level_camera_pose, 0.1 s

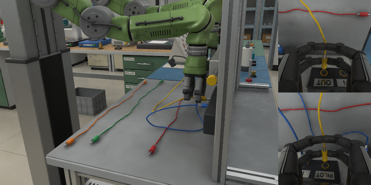R 165 312 770, -4 100 -8, 39 9 92, 0, tips 18 -6 129, 18 4 129, -18 11 129, -18 -12 128. L 273 272 1028, -1 100 1, 37 0 93, 0, tips 18 6 129, 18 -4 128, -18 -11 128, -18 11 128. Base. Camera 395, -2 33 94, 100 5 0
R541578442496600492539509592000t500500500i500500500m500500500r500500500 L568568507499600501537500593000t500500500i500500500m500500500r500500500 B500500500

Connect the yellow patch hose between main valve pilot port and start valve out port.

R542578442496600492539509592000t500516488i500474479m500474480r500527482 L569568507499600501537500593000t500484487i500525479m500526481r500474482
